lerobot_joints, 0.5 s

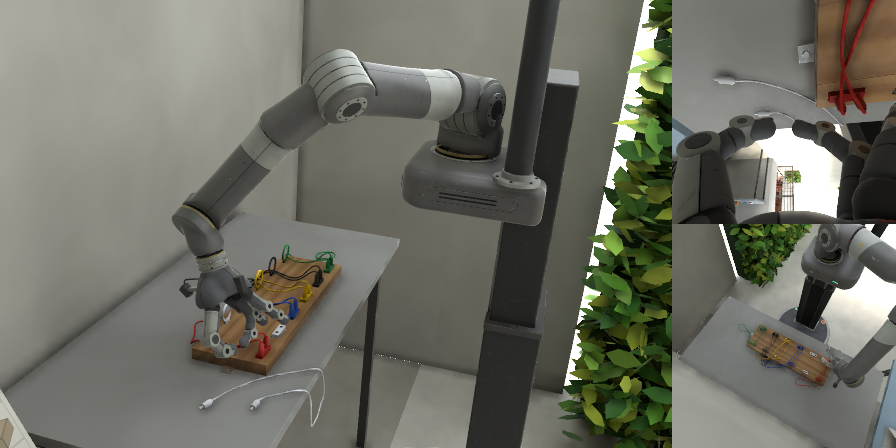R joints -64 75 -38 89 49 73 74, 423 358 85, -36 9 -93, -23 -97 -1, 18, tips 0 -22 158, 30 125 157, 0 20 160, -30 124 157. Torso joints 976. Base. Camera -93 1482 851, 26 -89 -37, -95 -30 6
{"j1.pos": -63.6, "j2.pos": 75.3, "j3.pos": -38.1, "j4.pos": 89.4, "j5.pos": 48.8, "j6.pos": 73.3, "j7.pos": 73.5, "grip.pos": 12, "thumb_x.pos": 0.0, "thumb_y.pos": -21.8, "thumb_z.pos": 158.0, "index_x.pos": 30.3, "index_y.pos": 124.7, "index_z.pos": 157.0, "middle_x.pos": 0.0, "middle_y.pos": 19.5, "middle_z.pos": 160.1, "ring_x.pos": -30.3, "ring_y.pos": 124.4, "ring_z.pos": 157.3, "t1.pos": 975.9, "forward.pos": 0.0, "left.pos": 0.0, "turn_left.pos": 0.0}

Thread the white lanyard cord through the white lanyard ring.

{"j1.pos": -69.8, "j2.pos": 75.0, "j3.pos": -37.9, "j4.pos": 86.3, "j5.pos": 41.0, "j6.pos": 63.8, "j7.pos": 59.5, "grip.pos": 12, "thumb_x.pos": 0.0, "thumb_y.pos": -21.7, "thumb_z.pos": 158.0, "index_x.pos": 30.3, "index_y.pos": 124.1, "index_z.pos": 157.2, "middle_x.pos": 0.0, "middle_y.pos": 19.4, "middle_z.pos": 160.2, "ring_x.pos": -30.3, "ring_y.pos": 124.8, "ring_z.pos": 157.2, "t1.pos": 975.8, "forward.pos": 0.0, "left.pos": 0.0, "turn_left.pos": 0.0}
